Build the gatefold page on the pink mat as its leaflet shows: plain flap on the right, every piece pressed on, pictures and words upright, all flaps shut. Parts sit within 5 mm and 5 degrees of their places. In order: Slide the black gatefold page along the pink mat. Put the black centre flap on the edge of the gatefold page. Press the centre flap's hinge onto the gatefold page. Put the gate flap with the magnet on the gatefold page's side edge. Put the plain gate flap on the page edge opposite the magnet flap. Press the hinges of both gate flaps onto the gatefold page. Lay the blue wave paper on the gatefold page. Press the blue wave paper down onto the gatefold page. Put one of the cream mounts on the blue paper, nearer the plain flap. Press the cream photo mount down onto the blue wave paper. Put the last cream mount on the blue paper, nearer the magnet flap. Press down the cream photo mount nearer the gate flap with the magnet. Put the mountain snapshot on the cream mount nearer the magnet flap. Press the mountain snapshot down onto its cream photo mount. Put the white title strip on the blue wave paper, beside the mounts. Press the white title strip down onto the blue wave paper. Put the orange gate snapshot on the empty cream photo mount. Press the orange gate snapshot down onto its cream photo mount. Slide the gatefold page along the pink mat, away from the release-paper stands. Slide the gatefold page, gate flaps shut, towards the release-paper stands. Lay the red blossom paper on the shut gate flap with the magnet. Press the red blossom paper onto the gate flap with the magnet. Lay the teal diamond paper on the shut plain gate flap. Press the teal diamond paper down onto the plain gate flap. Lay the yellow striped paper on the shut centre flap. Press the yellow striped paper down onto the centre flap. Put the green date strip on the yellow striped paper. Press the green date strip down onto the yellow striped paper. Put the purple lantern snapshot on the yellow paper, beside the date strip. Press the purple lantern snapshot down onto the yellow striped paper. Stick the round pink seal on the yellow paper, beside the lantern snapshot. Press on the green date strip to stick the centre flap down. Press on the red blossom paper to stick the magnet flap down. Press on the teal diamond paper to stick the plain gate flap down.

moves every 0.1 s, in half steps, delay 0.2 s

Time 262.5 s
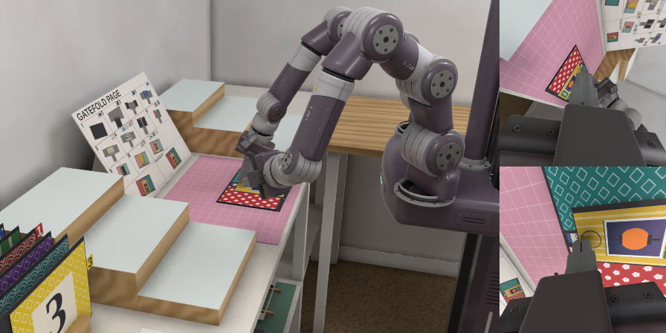C524 R501671603467594509590534474000e564563603 L506640533456553573472415545000e562549503

hold
hold
R507504501499500492500
R515514500494500476500
R518518496490500467500
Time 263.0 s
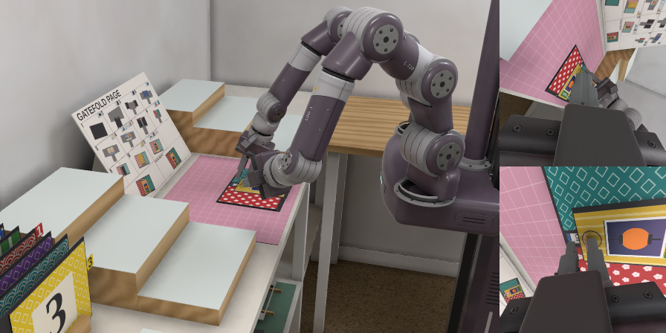C524 R501671603469595509591532474016e564564603 L506640533456553573472415545000e562549503

R515514495488500464500
R511508495489500465500
R507506497488500468500
R506508499491498475500
R504510500496498486500
